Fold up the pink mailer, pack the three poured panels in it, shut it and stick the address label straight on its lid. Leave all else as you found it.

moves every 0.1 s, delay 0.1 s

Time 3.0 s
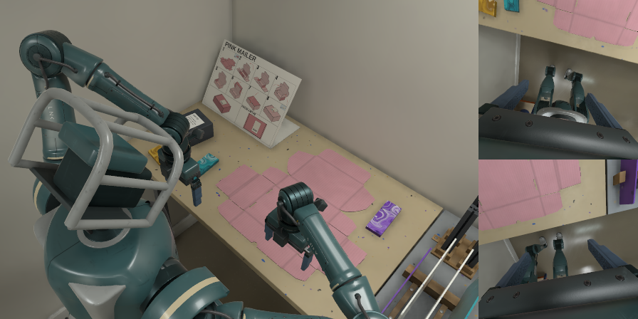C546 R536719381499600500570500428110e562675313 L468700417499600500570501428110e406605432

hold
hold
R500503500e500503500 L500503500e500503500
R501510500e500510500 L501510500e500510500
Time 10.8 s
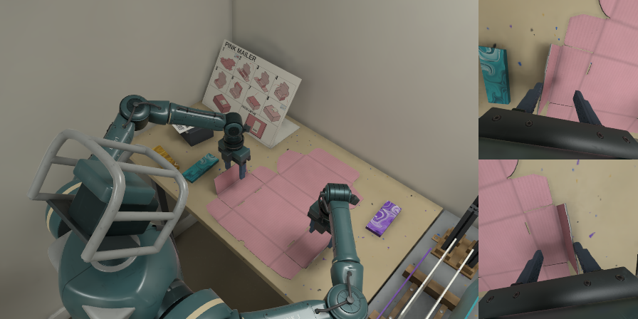C546 R569753414497600504569505428061e560702339 L504752481504600497569495428061e430678474

R501504498 L498504502
R504499493501500502509 L493498505498500499509
R499491485501500502500 L485491500498500498500e480491503
R489485477 L478485490
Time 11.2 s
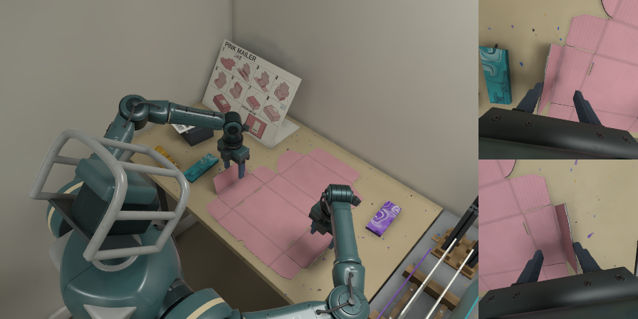C546 R570753412496600504569506428065e561701335 L502752482504600496569494428070e425676475

R473491476 L476491474
R460503480 L478502461
R455510481 L480509457e485492500
R458514482 L482513458e491494499
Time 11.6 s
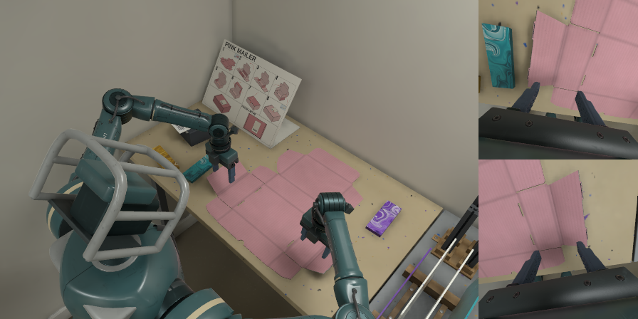C546 R556751402496600505569507428070e562702325 L491750470505600495569493428070e415672475

R471527488e500509492 L488527471e498511504
R484539495 L495539486e503524507
R494535500 L499534495499501500500
R498523500 L500522498
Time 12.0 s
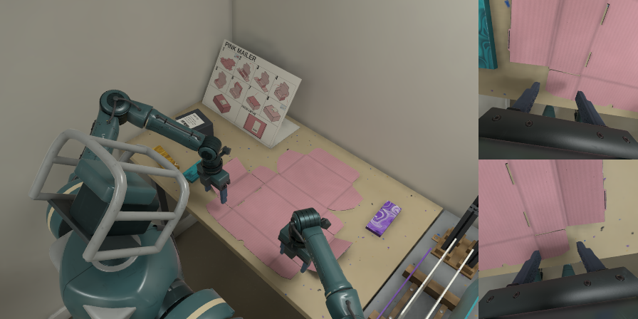C546 R545761398496600505569507428070e562706323 L487761459505600495569493428070e415677477

R500516500 L500516499
R500516500 L500516500
R500512500 L500512501
R500507500 L500506500
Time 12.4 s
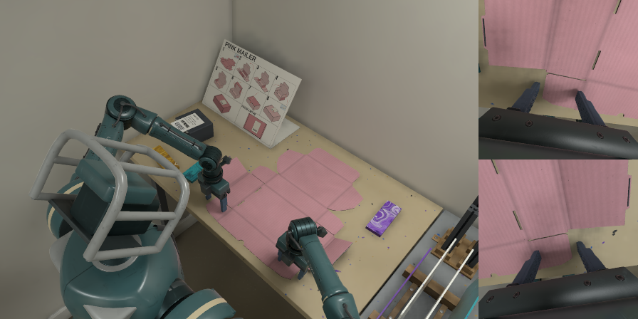C546 R545770398495600505569507428070e562710323 L487769459505600495569493428070e417681477

L500503500
hold
hold
R496503504 L502502498
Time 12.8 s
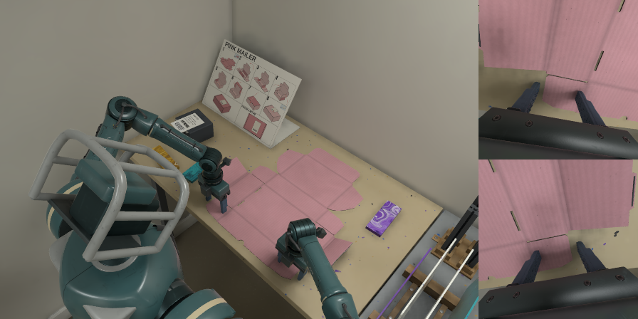C546 R545771398496600504569506428070e562710323 L487770459504600495569494428070e418682477

R492501507501501501500 L504501497
R490501509 L507501494
R492501508 L507501493
R495497505 L505497495
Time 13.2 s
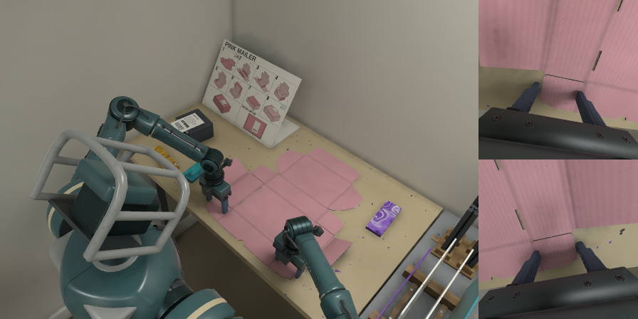C546 R543771400496600504569505427071e561710327 L488770457504600495569494428071e420682477

R496493504 L504493496
R495487505 L505487495
R494483506 L506483494
R492481508 L508481492e502488497
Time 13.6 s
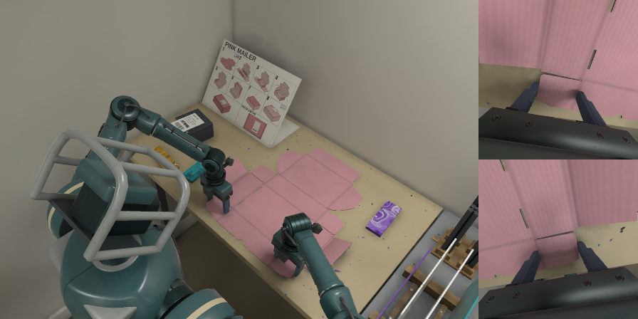C546 R542767401497600504568505427073e562709327 L489767457503600496569495428073e420680477

R490480510502499502507 L510480490499500498507
R487479513502499502500 L512479487
R485480514 L514480486
R484486516 L516485485
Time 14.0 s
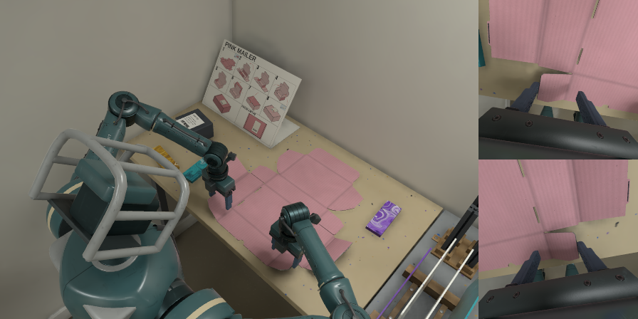C546 R539758404497600503569505427072e562705332 L492757453503600497569496428072e422674475

R484492516502500502505 L517492484498500498505
R481499519504500505500 L519499482495501495500
R479506521507500508490 L521505479492501492490
R480511520509500510485 L520511481490501490484
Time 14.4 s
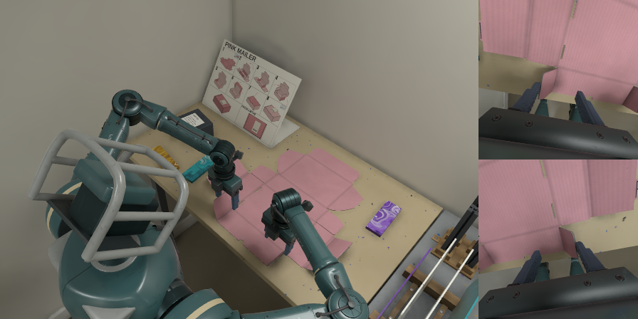C546 R533752411495600507568508428064e560703339 L498751447506600494569492428064e427673473

R484517516510500511479 L516517485489501491476
R488522512509500511500 L512522489489500491500e493519507
R490524510509500511493 L510524491490500491494e493520507
R491519511509500508500 L510519491492500491500e495519506
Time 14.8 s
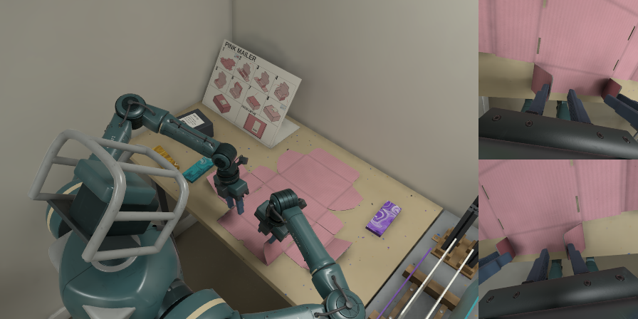C546 R526757418481596519566527430034e560711337 L505757440518596480566473430034e426681475

R492518508507500505500 L507518492494500493500e498516504
R495520505503500503500 L505520494
R497518504 L504518497499500499500
R498511502 L502511498
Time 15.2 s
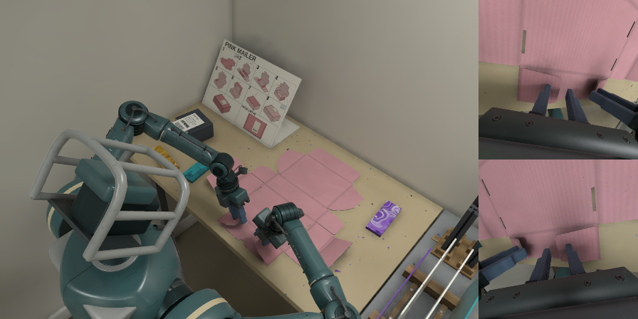C546 R523765421475593527564537432030e559716336 L508765437525593473564463433030e427687476

hold
R501494499 L499495501
R503486497500500500513 L497486503500500501512
R506478494497500497500 L494477506503500503500
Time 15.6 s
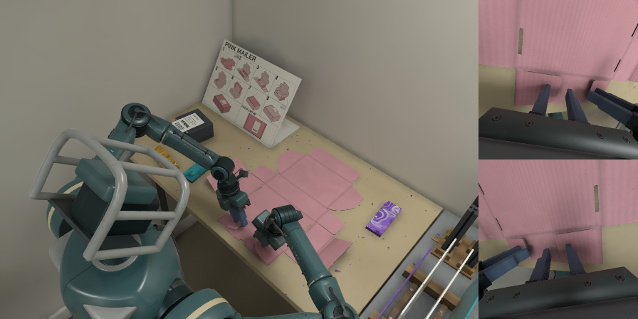C546 R523765421475593527564537432030e559715335 L508764437525593473564463433031e426686476

R509475490495500493500 L491475509507500505500
R514483484497502485490 L486482514516498503489e496470494
R517494480500504477500e505480491 L481492517523497499500e495466492
R514501482507504474500e504489487 L483500513525496492500
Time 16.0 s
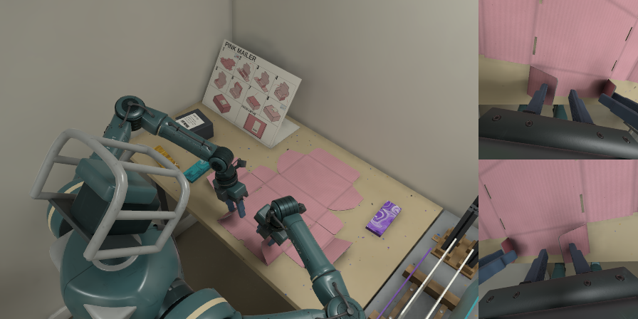C546 R527757416486596523567526430038e560709335 L504756441521597486566475429040e425678475

R509506486513504475500e502499486 L487506508524496485500
R506509488516503476500 L489508505523497483500
R506507489517503476500 L490506505523497482500
R507507491517503477492 L492506506522497482492e506532508
